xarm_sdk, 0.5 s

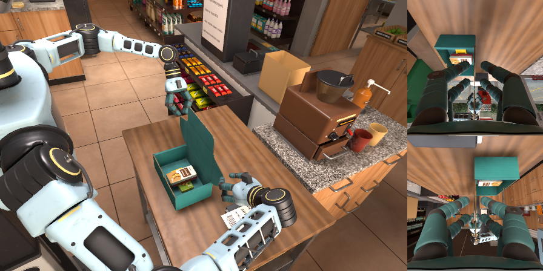R 493 -261 187, 7 82 -57, -100 8 0, 18, tips 19 -17 131, 19 17 131, -19 17 131, -19 -17 131. L 526 106 216, -5 -50 -87, 100 -10 0, 18, tips 19 17 131, 19 -17 131, -19 -17 131, -19 17 131. Base. Camera 145 -584 792, 44 60 -66, 84 -54 6
right.set_servo_cartesian([493.0, -261.3, 186.7, 179.8, 55.0, -94.9])
right.set_gripper_position(138)
right.move_thumb(18.6, -17.4, 131.1)
right.move_index(18.6, 16.9, 131.0)
right.move_middle(-18.6, 16.9, 131.0)
right.move_ring(-18.6, -16.8, 131.0)
left.set_servo_cartesian([526.2, 105.9, 215.8, -179.8, 29.9, 84.6])
left.set_gripper_position(136)
left.move_thumb(18.6, 17.1, 131.4)
left.move_index(18.6, -17.0, 131.1)
left.move_middle(-18.6, -16.6, 131.1)
left.move_ring(-18.6, 16.9, 131.1)
base.move(0.0, 0.0, 0.0)

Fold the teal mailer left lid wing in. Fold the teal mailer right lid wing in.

right.set_servo_cartesian([496.9, -217.7, 154.8, 179.7, 55.0, -95.0])
right.set_gripper_position(39)
right.move_thumb(18.6, -10.1, 131.1)
right.move_index(18.6, 9.9, 131.1)
right.move_middle(-18.6, 9.9, 131.0)
right.move_ring(-18.6, -9.9, 131.1)
left.set_servo_cartesian([523.6, 83.9, 176.7, -180.3, 29.8, 84.9])
left.set_gripper_position(28)
left.move_thumb(18.6, 8.3, 131.4)
left.move_index(18.6, -10.1, 131.2)
left.move_middle(-18.6, -9.8, 131.2)
left.move_ring(-18.6, 10.0, 131.2)
base.move(0.1, 0.1, 0.0)
